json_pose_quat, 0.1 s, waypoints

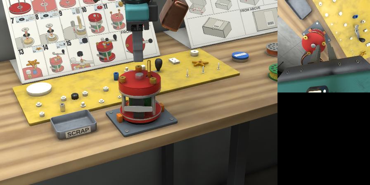R 615 275 145, 0 0 -100, 76 -65 0, 23. Base. Camera -62 898 515, 66 -60 -45, -69 -73 -3
{"arm": {"position": [0.615, 0.275, 0.145], "rotation": [0.001, 0.909, 0.417, -0.001], "gripper": 0.023}, "base": [0.000, 0.000, 0.000]}

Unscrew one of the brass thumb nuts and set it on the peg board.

{"arm": {"position": [0.615, 0.275, 0.126], "rotation": [-0.001, 0.907, 0.422, -0.002]}, "base": [0.001, 0.001, -0.001]}
